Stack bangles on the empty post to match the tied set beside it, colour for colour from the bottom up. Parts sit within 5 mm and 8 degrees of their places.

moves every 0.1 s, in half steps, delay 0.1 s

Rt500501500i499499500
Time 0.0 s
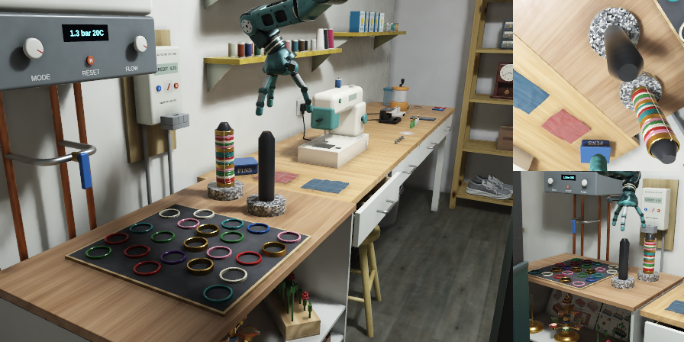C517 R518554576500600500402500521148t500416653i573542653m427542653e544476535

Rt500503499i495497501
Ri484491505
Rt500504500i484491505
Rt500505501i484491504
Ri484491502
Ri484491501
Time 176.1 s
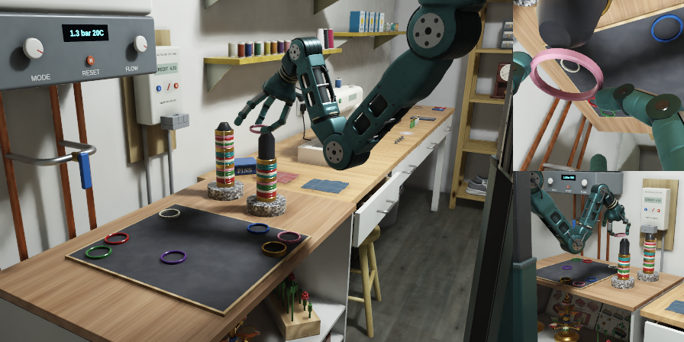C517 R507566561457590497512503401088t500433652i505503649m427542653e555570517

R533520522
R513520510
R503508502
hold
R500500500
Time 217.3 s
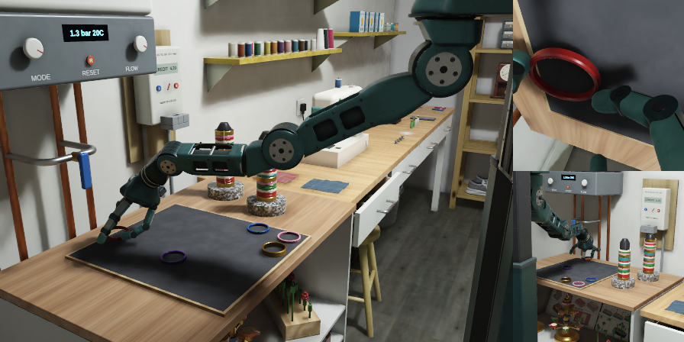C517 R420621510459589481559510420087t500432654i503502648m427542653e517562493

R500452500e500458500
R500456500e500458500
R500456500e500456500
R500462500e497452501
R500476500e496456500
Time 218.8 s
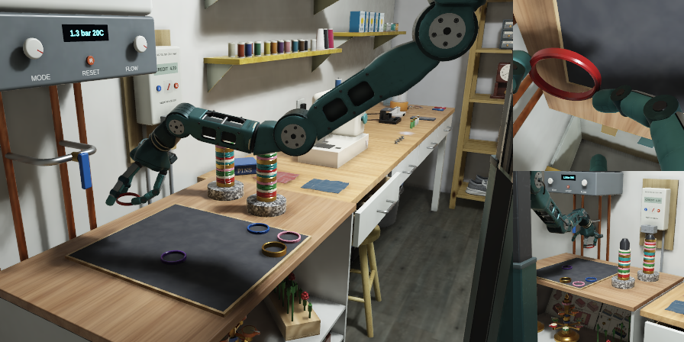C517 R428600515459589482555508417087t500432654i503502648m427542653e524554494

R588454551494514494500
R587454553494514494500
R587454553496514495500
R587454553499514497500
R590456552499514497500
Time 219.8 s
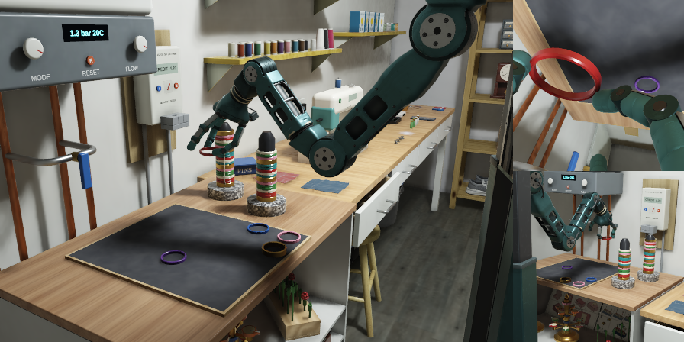C517 R476576543458590489531503405087t500432654i503502648m427542653e545570505

R590462556500516500500
R590466556500516500500
R590468556498514499500
R589474558499514497500
R585482553501512498500
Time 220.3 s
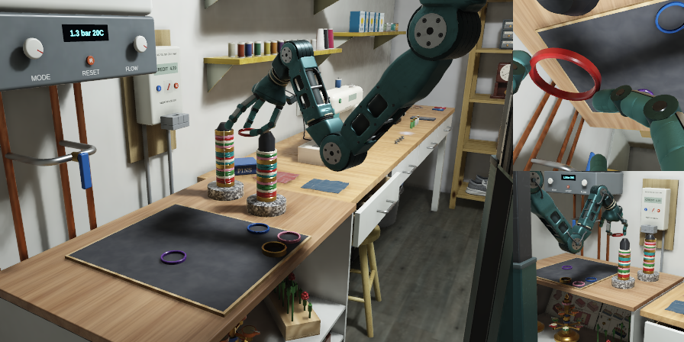C517 R501567558457590494518502402087t500432654i503502648m427542653e553570515

R566500542501508498500
R545514527500506500500
R522514513
hold
hold
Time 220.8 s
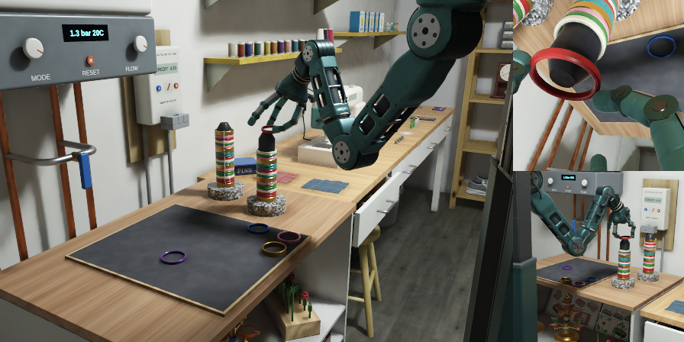C517 R514568566457590497512503401087t500432654i503502648m427542653e561571520

hold
hold
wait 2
R498498499
hold
hold
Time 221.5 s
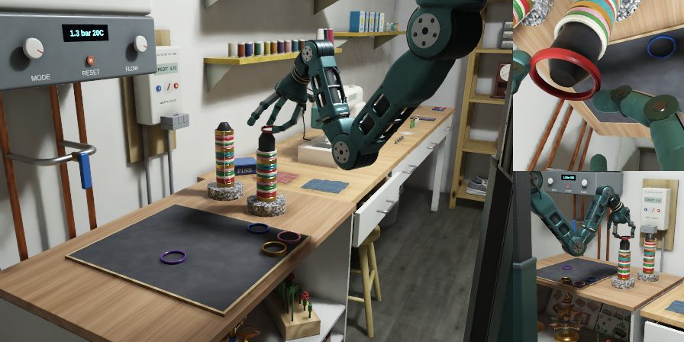C517 R513568566457590497512503401087t500432654i503502648m427542653e561571520

hold
R495498501496500500500
R489498503492500498500
R487500502491500499500
R490504501491500499500
R493510500493500500500
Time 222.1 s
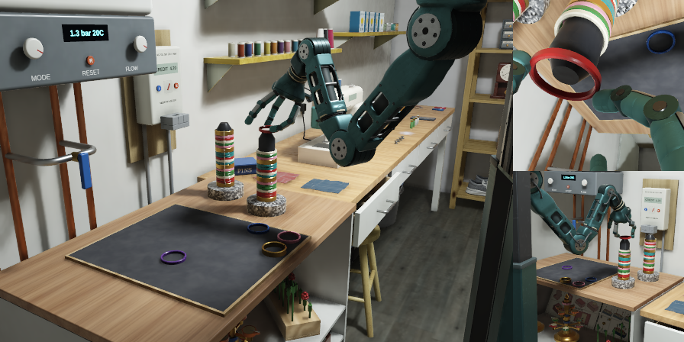C517 R511567566458590493512498401087t500432654i503502648m427542653e559569522

R495518501496500500500
R497528501
R500532500
R501538498
R500540500
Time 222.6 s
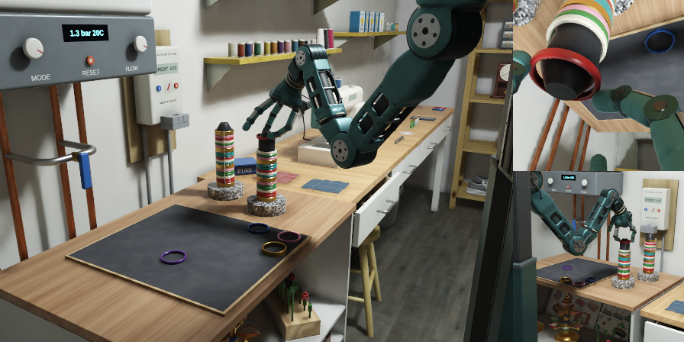C517 R510573566458590490512494401087t500432654i503502648m427542653e561571520

R500536500
R500524500
hold
R500502500
hold
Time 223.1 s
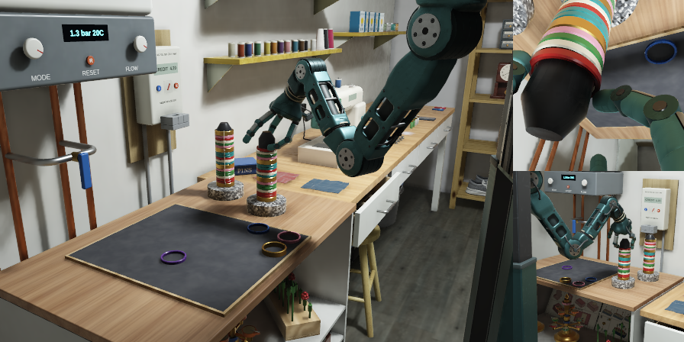C517 R510581566458590490512494401087t500432654i503502648m427542653e563574516

hold
Rt500491499
Rt500489498i488493490
Rt500487498i488493490
Rt500490498i488493489
Ri495497496
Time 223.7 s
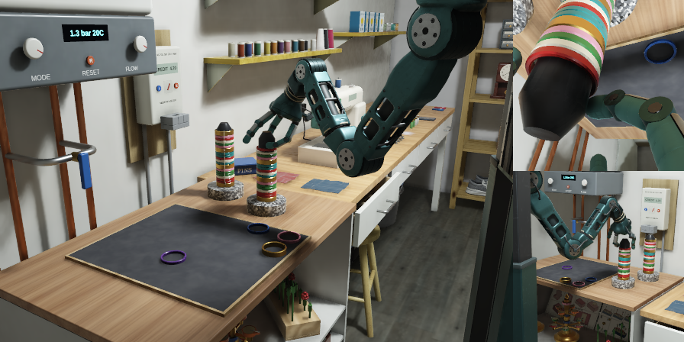C517 R510581566458590490512494401095t500422652i495497641m427542653e563574516

Rt500495500i499500500
Rt500496500i505503505
Ri509505508
Ri513507509
Ri512507508
Rt500501500i503502501
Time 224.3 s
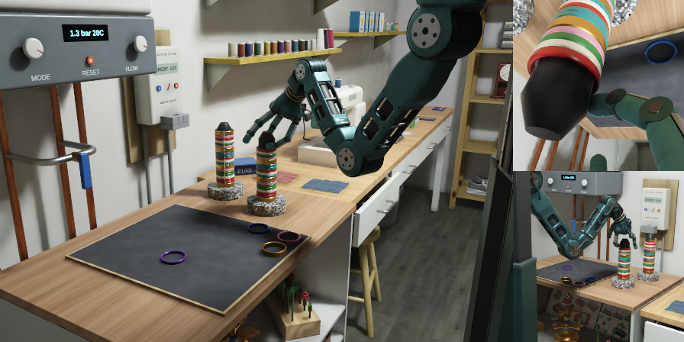C517 R510581566458590490512494401098t500413651i500500647m427542653e563574516

Rt500502500i497498497
Ri492496493
R500502500t500502500
R513498501t500503501i496498498
R529496501500502500500
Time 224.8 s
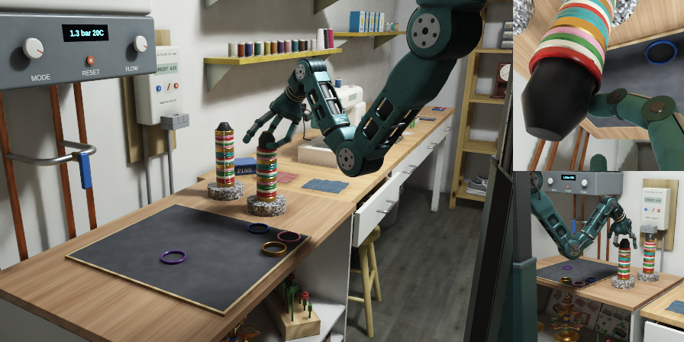C517 R510581566458590490512494401098t500415651i498499643m427542653e563574516

R543500491502504501500i500500502
R550510474506508501500t500501500
R543526449512512500500t500501500
R529542424513518501500t500501500i501500500
R516552412513520501500t500501500
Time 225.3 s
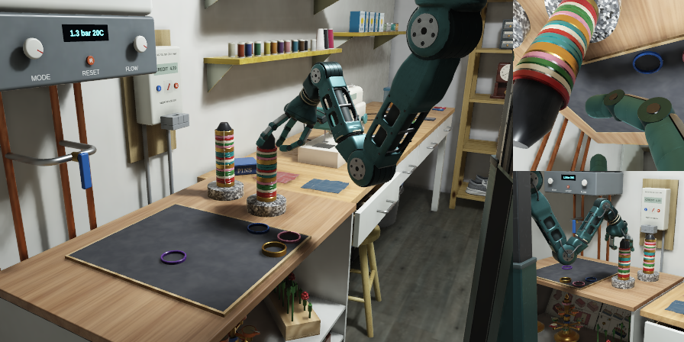C517 R520582563457590495507498400096t500418652i497498645m427542653e570580508

R509556412513522501500
R506558413509522501500
R506556413504522500500
R509556415500522500500
R511556416498524499500
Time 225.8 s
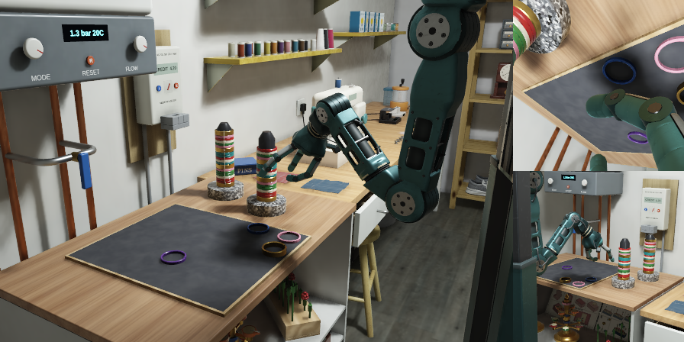C517 R523596540457589513488509401095t500419652i498499644m427542653e587588480

R517556414498522499500
R518556415500520500500
R514556418499520502500
R507556422499518502500
R496554444498512499500
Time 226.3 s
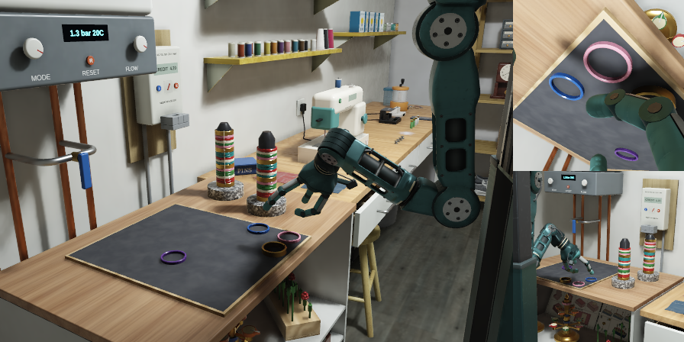C517 R528613515461589523466510406095t500419652i498499644m427542653e605587475

R487548467498506499500
R488530486
R496512495
hold
hold
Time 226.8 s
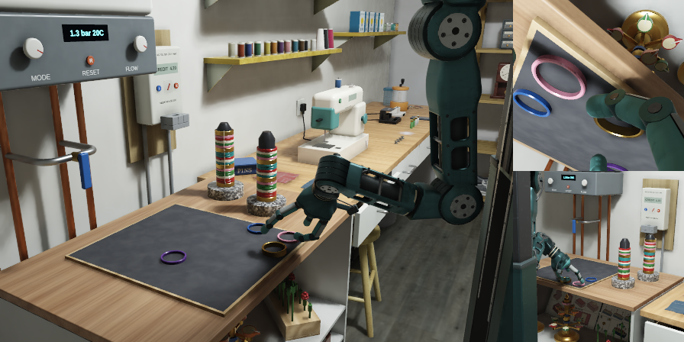C517 R526623507463589525460509409095t500419652i498499644m427542653e606587478

R485498505
R473502510
R467512513
R467524513
R479526508
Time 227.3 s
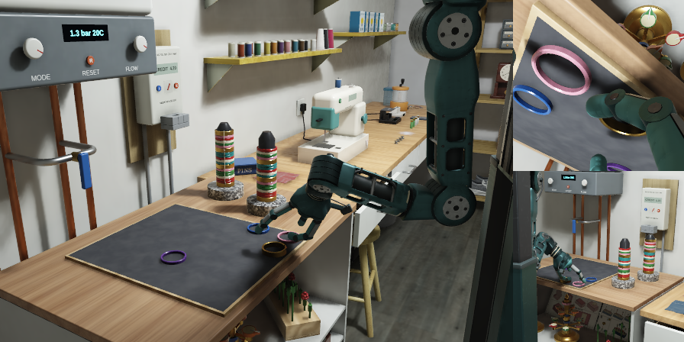C517 R523623508463589525461509409095t500419652i498499644m427542653e601587477

R493524503
R500514500
hold
hold
hold
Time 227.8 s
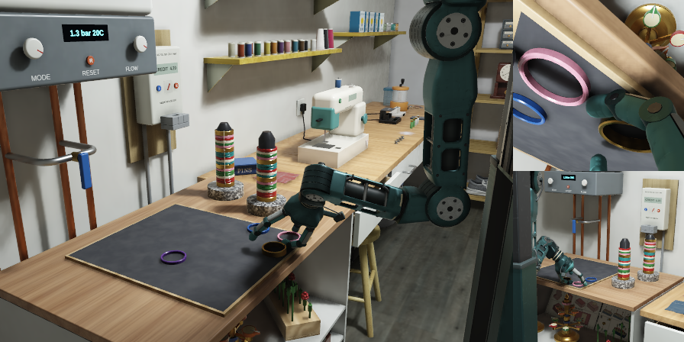C517 R519628510463589525461509409095t500419652i498499644m427542653e599588477

Rt500513501
hold
Rt500513500
Rt500513499i500500499
Rt500515499i499499498
Rt500519499i498499497
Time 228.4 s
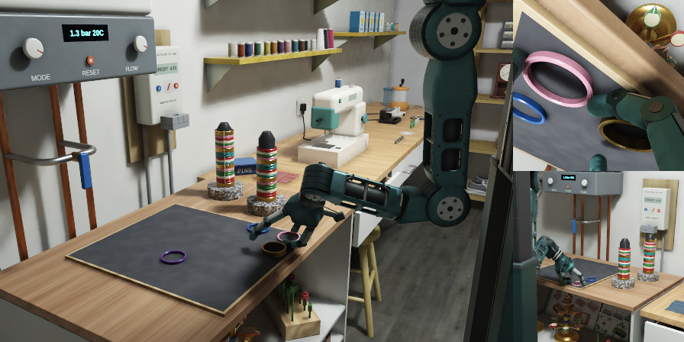C517 R519628510463589525461509409088t500428651i499500645m427542653e599588477

Rt500521501i496498497
Rt500521503i494496496
Rt500516504i491495495
hold
hold
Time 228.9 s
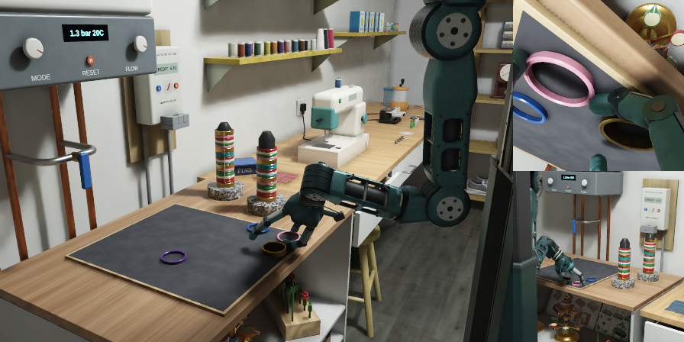C517 R519628510463589525461509409087t500429652i500500645m427542653e599588477

hold
R499496502
R499488502
R498472503
R497454505498498499500
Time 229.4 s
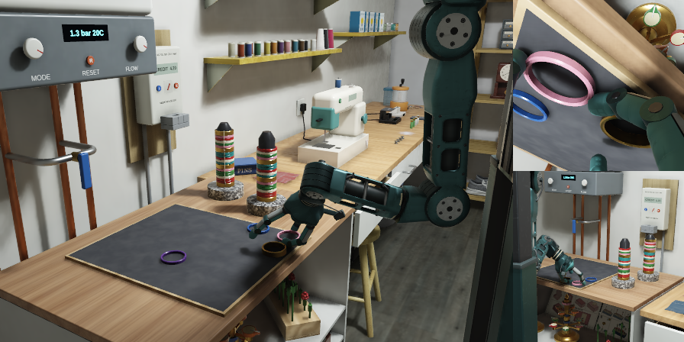C517 R519627510463589525461509409087t500429652i499500646m427542653e599588477

R492432521496496500500
R489418538495492501500
R489414554495488501500
R490418567495484501500
R496422572496484500500
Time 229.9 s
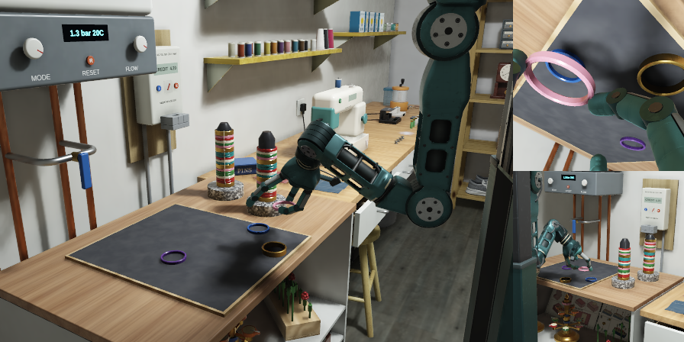C517 R517607519461590518468505406087t500429652i499500646m427542653e591588477

R500422574497484501500
R505422573500482500500
R508422572500480500500
R511420572500480500500
R509420571503480499500
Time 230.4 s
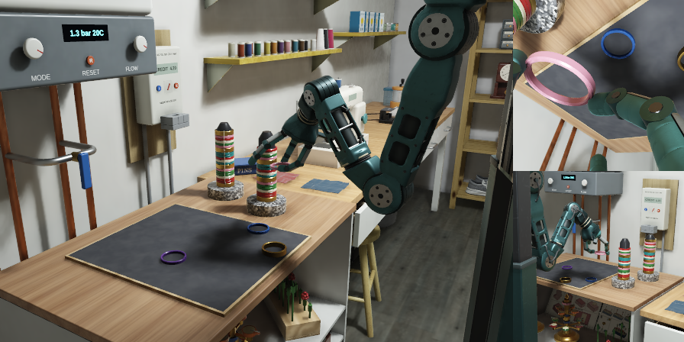C517 R517588536458590509482502402087t500429652i499500646m427542653e574586489

R504422575503478499500
R496428577500478500500
R485440580500476500500
R476456579500476500500
R476488563502484501500
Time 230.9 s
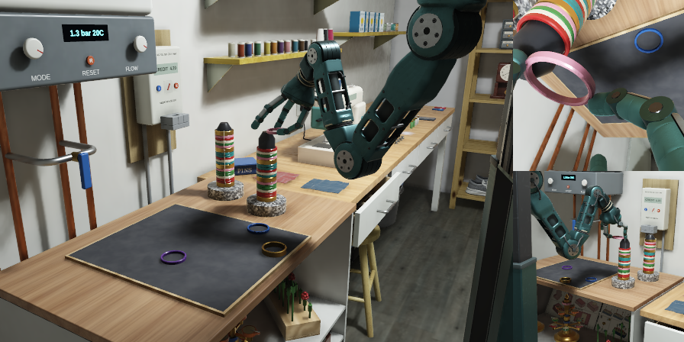C517 R517567559457590500506503400087t500429652i499500646m427542653e562575514

R481512540502492501500
R490516517
hold
hold
hold
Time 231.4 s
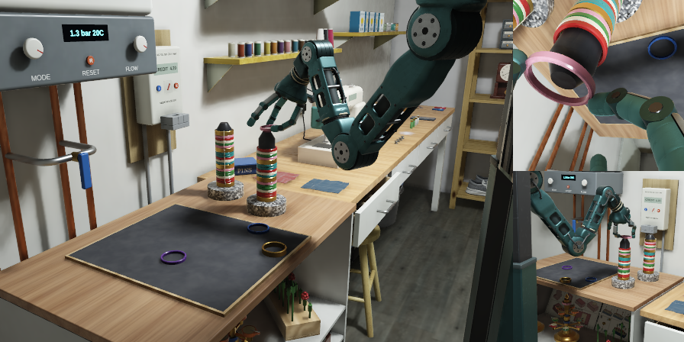C517 R513568566457590498512503401087t500429652i499500646m427542653e561571520

R493506496501500503500
R485512493501498505500
R488518493501498505500
R493522496501500505500
R497526498
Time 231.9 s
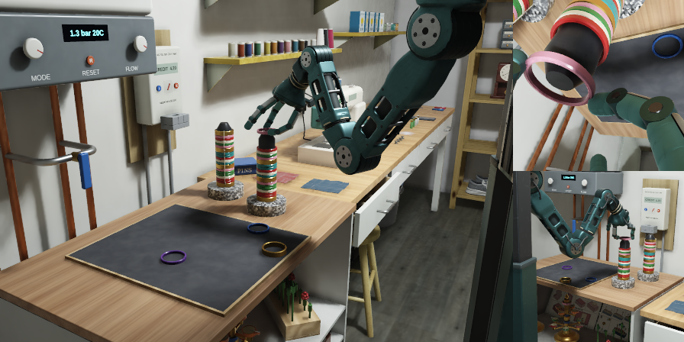C517 R511571565454589498512504401087t500429652i499500646m427542653e562573517

R500528500
R500532500
R500534500
R500530500
R500520500
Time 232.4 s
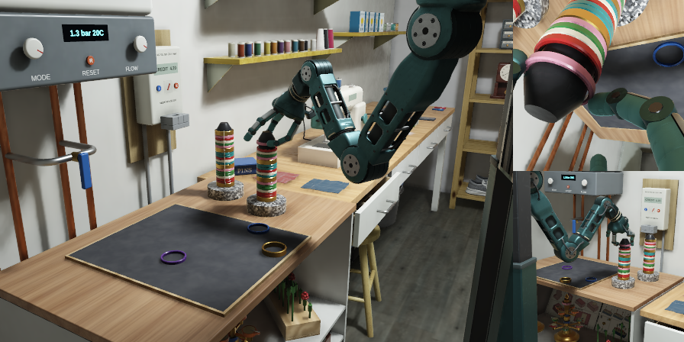C517 R511578565453589498512504401087t500429652i499500646m427542653e565577512

R500510500
hold
hold
Rt500494500i498499497
Ri497498496
Ri496498495
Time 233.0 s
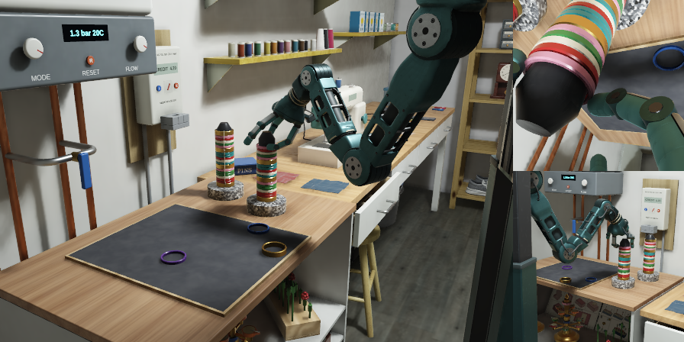C517 R511581565453588498512505401090t500426652i498499644m427542653e566578511

Rt500494500i497498496
Rt500494500i499499499
Ri501501502
Rt500499500i502501503
Rt500501500i502501503
Ri504502504
